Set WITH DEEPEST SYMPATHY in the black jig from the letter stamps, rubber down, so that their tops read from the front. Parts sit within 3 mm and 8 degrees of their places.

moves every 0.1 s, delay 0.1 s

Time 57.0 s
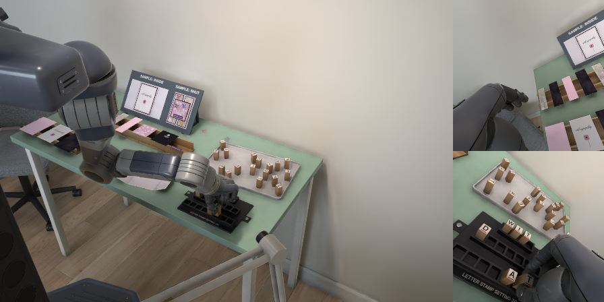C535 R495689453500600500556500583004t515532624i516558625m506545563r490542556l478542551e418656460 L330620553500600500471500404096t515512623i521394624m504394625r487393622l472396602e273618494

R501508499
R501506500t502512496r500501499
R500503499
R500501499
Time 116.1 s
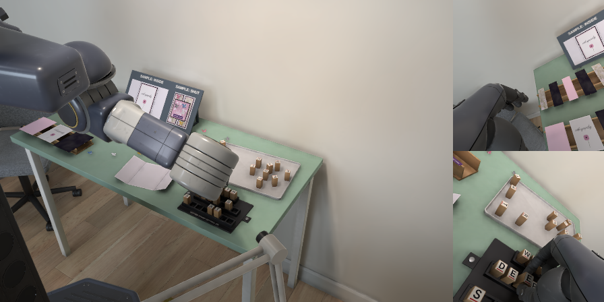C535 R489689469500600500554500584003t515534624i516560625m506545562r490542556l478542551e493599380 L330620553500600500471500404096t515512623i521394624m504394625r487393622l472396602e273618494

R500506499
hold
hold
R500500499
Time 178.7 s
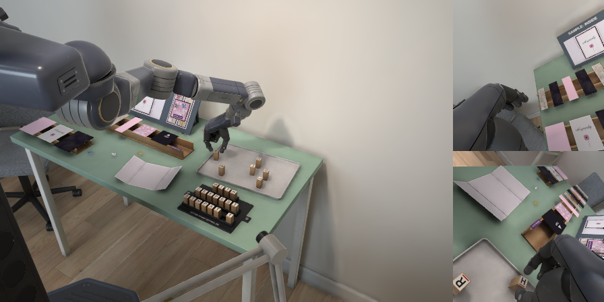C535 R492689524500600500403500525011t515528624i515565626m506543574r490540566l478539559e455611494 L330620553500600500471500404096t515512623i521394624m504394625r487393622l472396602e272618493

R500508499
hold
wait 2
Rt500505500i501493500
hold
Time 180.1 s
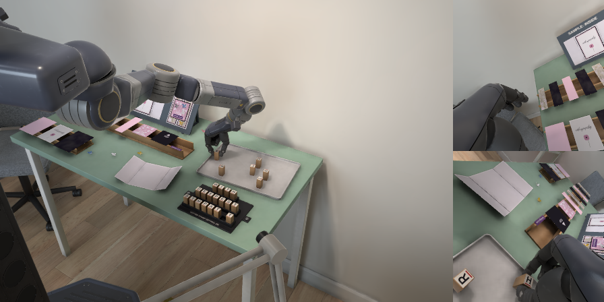C535 R492692524500600500403500525004t515532624i516558625m506543571r490540563l479539557e456613493 L330620553500600500471500404096t515512623i521394624m504394625r487393622l472396602e272618493

R501480491500506500500m500500497r500500497l500500498
R501474479500514500500e485482510
R502475467500523500500m500500497r500500497l500501498
R502482457500530500500
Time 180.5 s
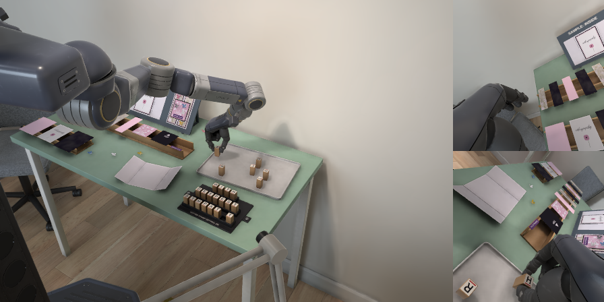C535 R493684520500600500406500535004t515532624i516558626m506544568r491540560l479540554e451608495 L330620553500600500471500404096t515512623i521394624m504394625r487393622l472396602e272618493

R504490451500534500500m500500497r499501498l500501498
R505495449500536500500e498490502
R505498449500536501500m500501497r500501498l500501498e505492500
R504499449500536501500e508494499
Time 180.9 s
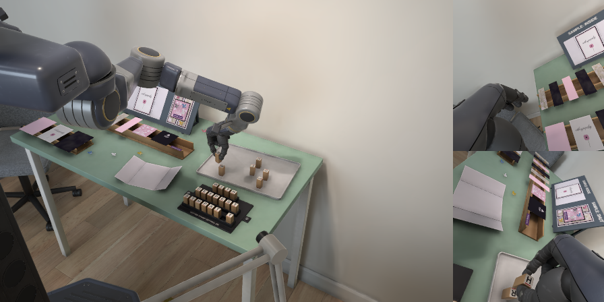C535 R494679501501600501434500575004t515532624i516558626m506544565r490541558l479541552e446603498 L330620553500600500471500404096t515512623i521394624m504394625r487393622l472396602e272618493

R504500449499535500500e511495498
R504500450499535500500r499502499e515497496
R504500450499535500500e518496495
R504500450500535500500e522498493
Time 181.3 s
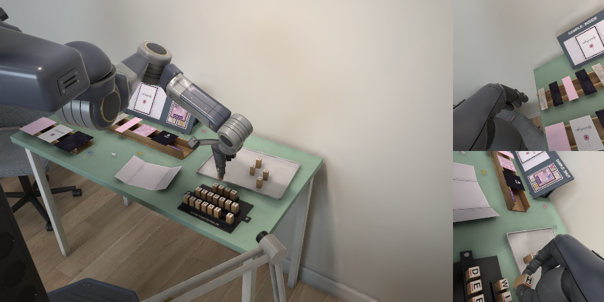C535 R496679479500600501482499598004t515532624i516558626m506545563r490542556l478542551e451601497 L330620553500600500471500404096t515512623i521394624m504394625r487393622l472396602e273618493

R504500451500535500500e524499491
R504500453499534500500e524499489
R503503461499528500500e522500489
R502508472500519500500e518504490
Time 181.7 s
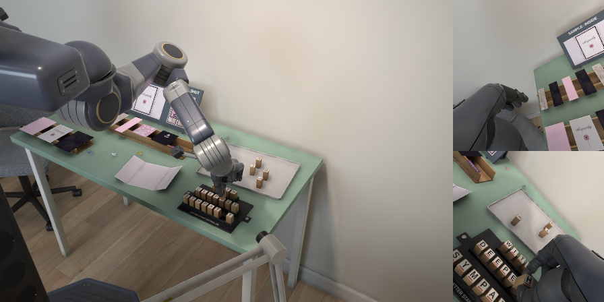C535 R498679458500600500535500594004t515532624i516558626m506545563r490543556l478542551e462600493 L330620553500600500471500404096t515512623i521394624m504394625r487393622l472396602e273618493

R502512484500511500500
R501516493
R500514498
hold
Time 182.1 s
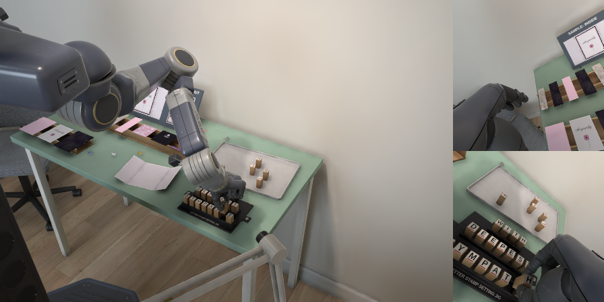C535 R499684450500600500553500585004t515532624i516558626m506545563r490543556l478542551e468603490 L330620553500600500471500404096t515512623i521394624m504394625r487393622l472396602e273618493

R500501499500500500500
hold
hold
R499502501500501500500
R499505501500503500500
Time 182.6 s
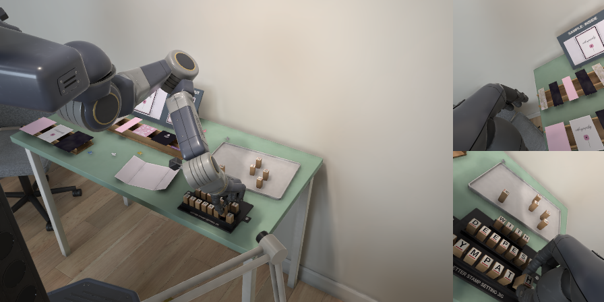C535 R499685450500600500552500585004t515532624i516558626m506545563r490543556l478542551e468604490 L330620553500600500471500404096t515512623i521394624m504394625r487393622l472396602e273618493

R500506500
R500507500
R500508500e501502499
R500509499e502502499
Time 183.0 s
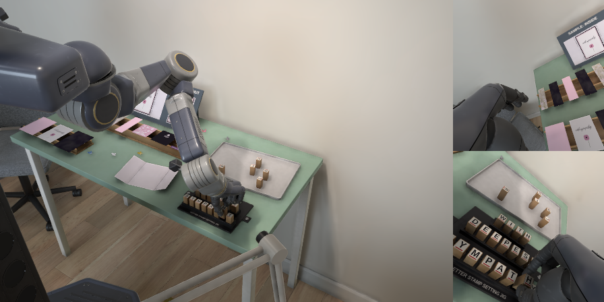C535 R499688450500600500555500584004t515532624i516558626m506545563r490543556l478542551e467605490 L330620553500600500471500404096t515512623i521394624m504394625r487393622l472396602e273618493

R500508499
R500506499
R500503499
R500501499
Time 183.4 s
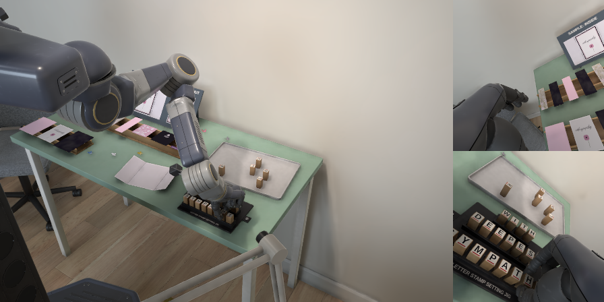C535 R499692451500600500555500584004t515532624i516558626m506545563r490543556l478542551e468606489 L330620553500600500471500404096t515512623i521394624m504394625r487393622l472396602e273618493

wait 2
Rt501506499i501494499
Rt500499500i500499500
Rt500498500i500501500
R500500499t500497500i500503500
Rt500497500i499504500
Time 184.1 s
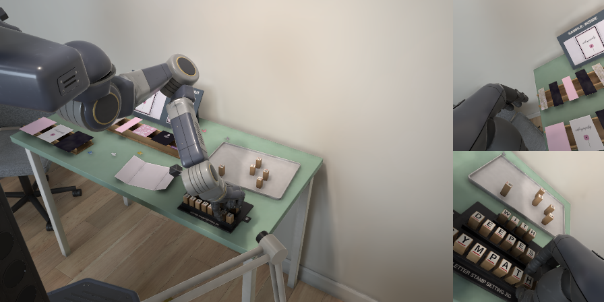C535 R499692451500600500555500584007t515530624i516559626m506545563r490543556l478542551e468607489 L330620553500600500471500404096t515512623i521394624m504394625r487393622l472396602e273618493

hold
Rt500499500i499504499m500499504r500499504l500499503
Rt500501500
Rt500501500m500499508r500498507l501498506
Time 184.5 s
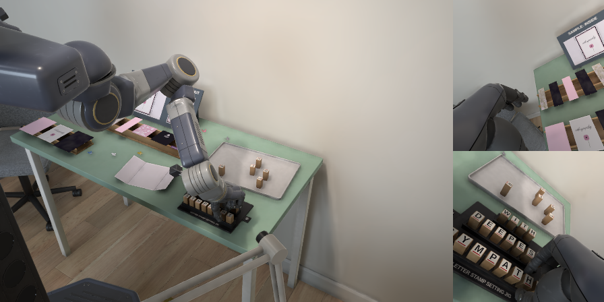C535 R499692450500600500555500584011t515528624i515563625m506544565r490542558l478541552e468607489 L330620553500600500471500404096t515512623i521394624m504394625r487393622l472396602e273618493

Rl500499503
R500496499m500501504r500500503l500500503
R500490499m500500502r500500502l500500502
R500482500m500500502r500500502
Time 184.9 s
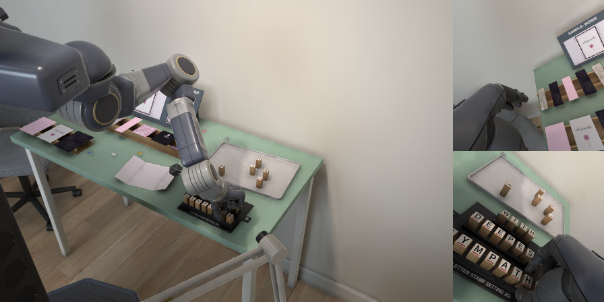C535 R499691450500600500555500584011t515529624i515565625m507544571r490541563l478540557e468606489 L330620553500600500471500404096t515512623i521394624m504394625r487393622l472396602e273618493

R500475500m500500502e498483504
R500478499m500500502r500500502l501500501
R500489499
hold
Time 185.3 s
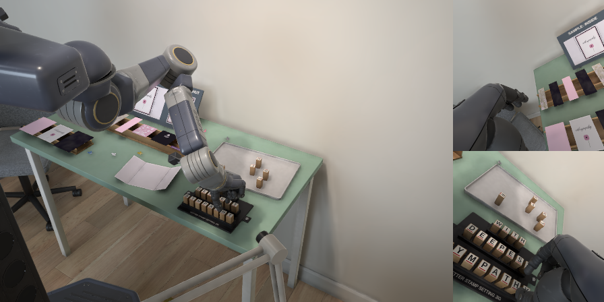C535 R499682450500600500555500584011t515529624i515565625m507543573r490541566l478540559e467601490 L330620553500600500471500404096t515512623i521394624m504394625r487393622l472396602e273618493

Rl500499501
hold
hold
R500494499t500495500i500505500
R500486499t500486500i500513500
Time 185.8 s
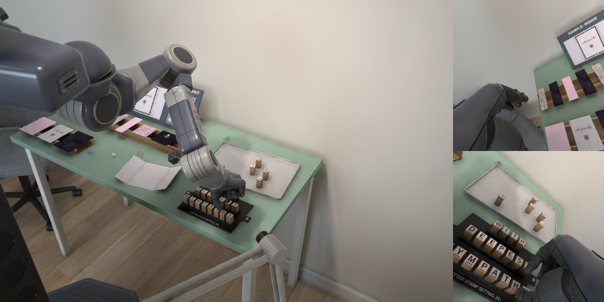C535 R499682451500600500555500584011t515529624i515566625m507543574r490541566l478539560e467601491 L330620553500600500471500404096t515512623i521394624m504394625r487393622l472396602e273618493

R499473499t500479500i500521500e496483504
R498463499t500481500i500518500e495476504
R497458501i500511500e490474506 Le501500501
R496460502e487475506
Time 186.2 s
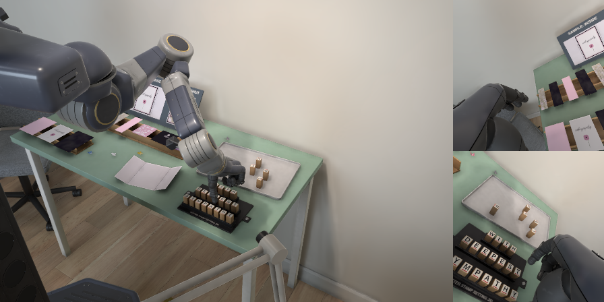C535 R499669451500600500555500584042t515508624i515586625m507543574r490541566l478539560e465594492 L330620553500600500471500404096t515512623i521394624m504394625r487393622l472396602e273618494

R496470501
R497482501
R499492500
hold
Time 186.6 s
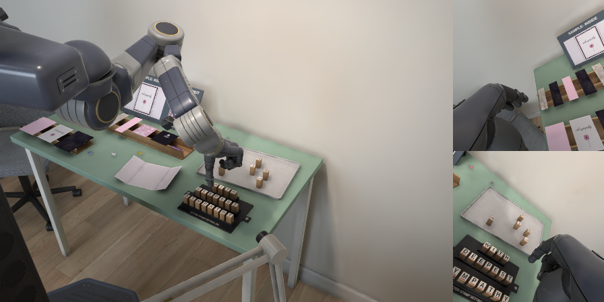C535 R497657452501600500555500584046t515505624i515589625m507543574r490541566l478539560e461586494 L330620553500600500471500404096t515512623i521394624m504394625r487393622l472396602e273618493

hold
hold
hold
hold
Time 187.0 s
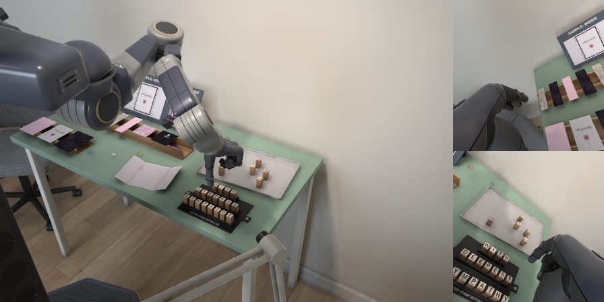C535 R497657452500600500555500584046t515505624i515589625m507543574r490541566l478539560e461586494 L330620553500600500471500404096t515512623i521394624m504394625r487393622l472396602e273618493

hold
hold
hold
hold
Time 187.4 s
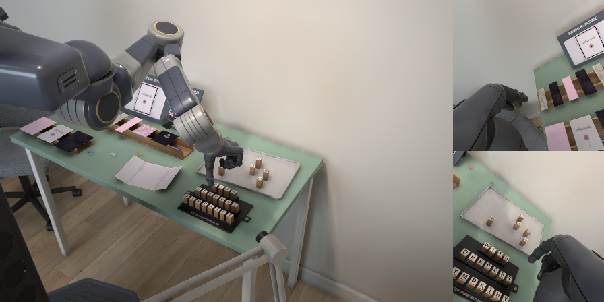C535 R497657452500600500555500584046t515505624i515589625m507543574r490541566l478539560e461586494 L330620553500600500471500404096t515512623i521394624m504394625r487393622l472396602e273618493

done
